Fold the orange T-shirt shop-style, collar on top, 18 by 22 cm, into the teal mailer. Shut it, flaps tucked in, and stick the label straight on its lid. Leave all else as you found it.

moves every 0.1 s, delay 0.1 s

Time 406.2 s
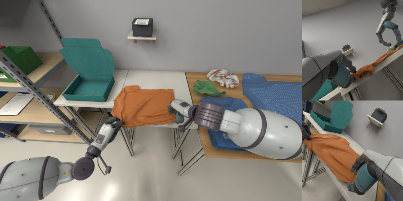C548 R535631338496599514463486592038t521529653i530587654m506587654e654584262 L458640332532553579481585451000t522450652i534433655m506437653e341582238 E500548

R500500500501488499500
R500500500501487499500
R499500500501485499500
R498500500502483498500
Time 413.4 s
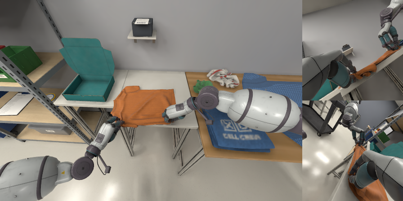C548 R532640338496598520400496498000t522553651i529572654m506568653e655570273 L458639332531555578480584449000t522450652i534433655m506437653e340581238 E500548

R498490503494501498500t501513495i500487496m500497499 L501487504490500503500
R498490503492500498500t500507498i500492498m500499500 L502487503489500504500
R499490504492500498500t500506498i500493498 L501486505488500505500
R499492504492500498500e493494513 L501487506488500505500
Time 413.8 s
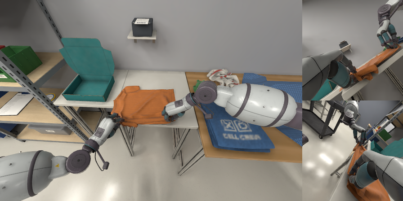C548 R531636338499599511400499499000t522552651i530572654m506568653e652569277 L459635334528566570476575439000t522450652i534433655m506437652e338576238 E500548

R499493505491500499500 L501488506488499504500
R499494506490500500500 L501489507488499504500
R499494507490500500500 L501490510487498505500
R499494508489500500500 L502490512486498505500e502489520
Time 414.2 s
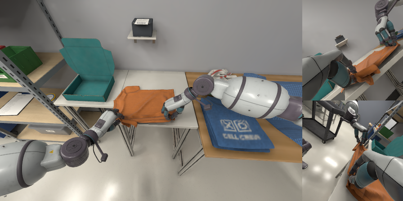C548 R531634340500600499400500499000t522552651i530572654m506568653e649568282 L459631336523579557472562427000t522450652i534433655m506437652e337570241 E500548

R499495510488500500500t500507498 L502491513485497505500e503489524
R500497511488500500500 L501492514485497505500
R499498511489500499500t500508497i500492497 L502494513485497505500
R500499510489500499500t501511496i500490497m500497499 L501495513486497505500i495519492
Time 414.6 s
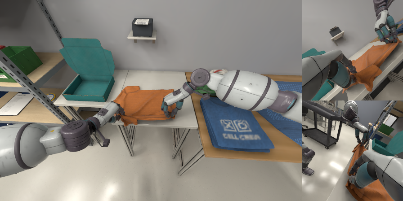C548 R531631343500598483400499499000t522552651i530572654m506568653e645569287 L459628340515590541471544415000t522450652i534433655m506437652e339566250 E500548

R499499509489500500500t501514495i499488496 L501497514486497505500
R500500509489500500500t501512495i499489496 L501498515486497504500
R500502509489500499500t501514495i499488496m500497499 L502499515486497504500
R500502510489500499500t501517493i500486495m500496498 L501500516486497504500
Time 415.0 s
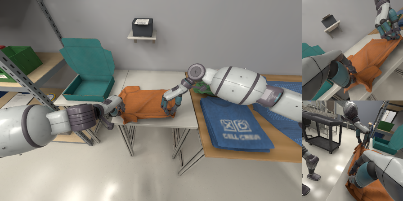C548 R531631346500594467400500499000t522552651i530572654m506568653e639570293 L460628345507597523472524407000t521451652i533433655m506437652e343565261 E500548

R500502510490500500500t502519492i500484494m500495498e486502513 L502501516486497504500e513494529
R500502510490500500500t502522490i499482493m500494497e486502513 L501501515487498504500
R500503510490500499500e486503511 L501501514488498504500t503474489
R499503509491500499500e485505511 L501502513488498503500
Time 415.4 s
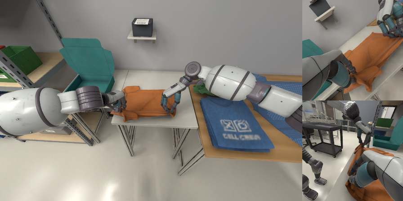C549 R531631349500588453400500499000t523552651i530571654m506566653e633572298 L460628350501600504474504403000t521451652i533433655m506437652e348563272 E500548

R500502509491500500500e486504510 L501502512489498502500
R500504508491500500500e485505510 L500504511489498502500
R500506508491500499500t502520492i500484494m501496498e484505510 L500505511489498503500
R499505508491500499500t502521491i500483493e483505511 L501506511490498503500
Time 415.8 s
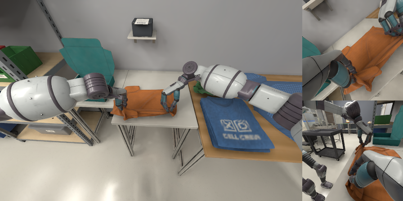C548 R531632353500581442400500499000t522552651i529572654m505566652e627574303 L460629355498599487477487404000t521451652i533433655m506437652e353562281 E500548

R500506508491500500500t503522491i500482493m501495498e484506510 L501508510491499502500
R500505507492500500500t502520492i500484494m500496498 L500508508492499502500
R500504505495500500500t502518492 L499505506494499502500
R500503502497500500500t501516494i500486495m500497499 L500503504496499501500
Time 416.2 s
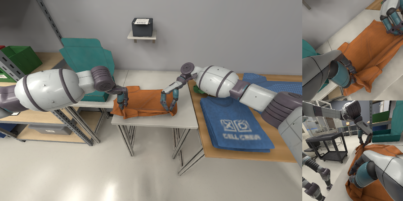C549 R531634355500573432400500500000t522553652i530572654m506566653e620576307 L460632358495596474480473406000t521451652i533433655m506437652e358563287 E500548

Rt500509497i500490497m500499500 L500501502
R500500500t500508497i499491497 L500500500499500500500
Ri499491497
L500500500
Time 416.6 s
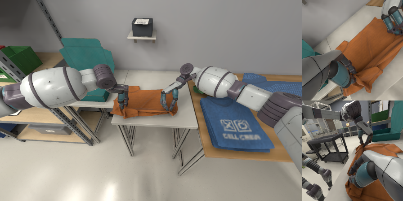C548 R531635356500571430400500500000t523552652i530572655m505567653e619577308 L460633359494595470481469407000t521451652i533433655m506437652e359563289 E500548

Rt500509497
R500502501 L500502501
R500503502 L500504501
R500505502 L500506501
R500504502 L500505501t504475490
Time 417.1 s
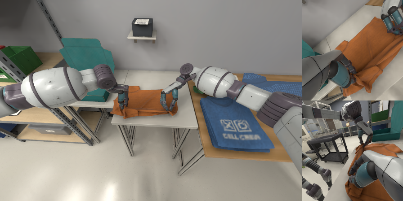C548 R531635356500571430400500500000t522552652i530572655m505567653e618577308 L460634359494595470480469407000t521451652i533433655m506437652e360563290 E500548

R500503501t500505498i500493498m501500500 L500503501t503481493i496514494m500502499
Rt499498500i500497499m500503501 Lt501494498i497503498m500496501
Rt499493501i500499500m500505501 Lt501504501i498496500m500492502
Rt499493501i499500500 Lt501505501i499496500m500492502
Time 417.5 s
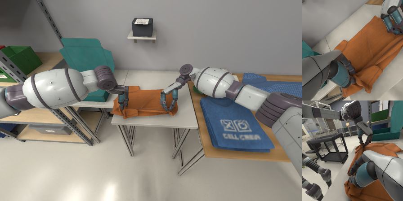C549 R531637357500571430400500500000t522551652i530571655m506568654e617578308 L460635359494595470480469407000t520451652i531432655m506436653e360564290 E500548

Rt499494501i500501500 Lt502506501i499497499m499494501
Rt500498501 Li499498499m500498500
Lt500501500i500499500
Rt500499500i500502500m500502500 Lt500501500i500498500m500499500
